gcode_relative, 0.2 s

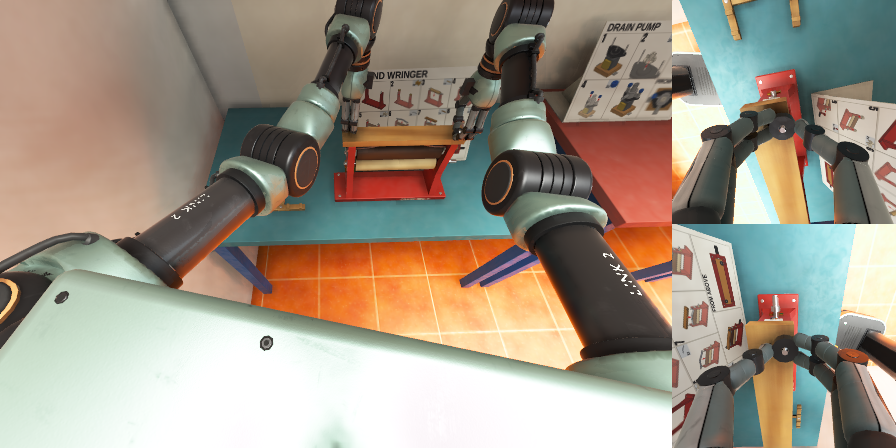R 693 -205 257, 0 0 -100, -97 -26 0, 20, tips 0 -19 145, 12 18 146, -12 17 146. L 667 76 258, -1 0 -100, 100 -1 -1, 20, tips 0 19 146, 12 -17 146, -12 -19 147. Base. Camera 121 12 692, 47 9 -88, 19 -98 0

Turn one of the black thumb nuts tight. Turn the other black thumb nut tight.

T1 G91 G1 X-0.3 Y0.0 Z0.0 A-0.2 B0.0 C2.4 S21.7
T1 M100 (thumb) 0.0 -7.0 1.7
T1 M100 (index) 0.0 5.7 1.1
T1 M100 (middle) 0.0 5.6 1.0
T2 G91 G1 X0.0 Y0.0 Z0.0 A0.1 B-0.4 C1.9 S21.8
T2 M100 (thumb) 0.0 5.9 1.2
T2 M100 (index) 0.0 -4.7 0.7
T2 M100 (middle) 0.0 -5.4 1.1
